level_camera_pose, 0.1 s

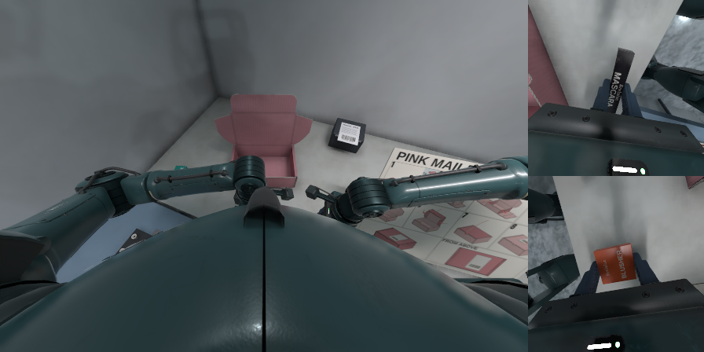R 159 508 165, -19 98 5, 28 1 96, 57. L -29 501 199, 0 100 -1, -27 -1 -96, 21. Base. Head 0 56. Camera 567, 0 83 56, 100 0 0
R540627291481598505528501596057 L493625300500600499473499404021 B500500500 E500500

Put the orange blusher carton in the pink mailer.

R534621302483598507545501589054 L490621301500600499482499402019
